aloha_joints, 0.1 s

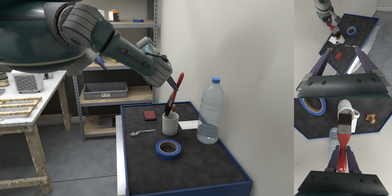R joints 46 33 -53 100 -162 104 -82, 433 -247 258, 43 -41 -81, 80 59 12, 22. L joints 36 40 -33 124 77 -76 135, 321 31 350, 19 -71 -68, -94 8 -34, 80. Torso joints 884. Camera -323 -647 600, 73 54 -42, 59 -80 1
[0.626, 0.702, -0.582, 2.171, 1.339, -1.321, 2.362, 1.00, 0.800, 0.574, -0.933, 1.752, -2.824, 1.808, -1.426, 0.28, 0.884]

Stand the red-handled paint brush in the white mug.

[0.626, 0.702, -0.582, 2.170, 1.341, -1.322, 2.361, 1.00, 0.950, 0.510, -1.096, 1.584, -2.788, 1.774, -1.484, 0.01, 0.884]
